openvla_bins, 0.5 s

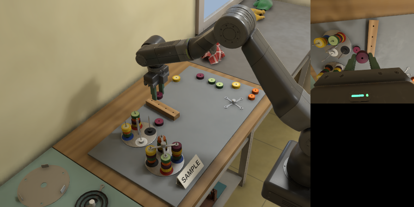R 12 -39 1375, 7 77 63, 60 -54 59, 38. Base. Camera 983, -6 -77 -63

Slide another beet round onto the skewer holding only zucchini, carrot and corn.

54 171 85 128 128 128 69 128 128 128
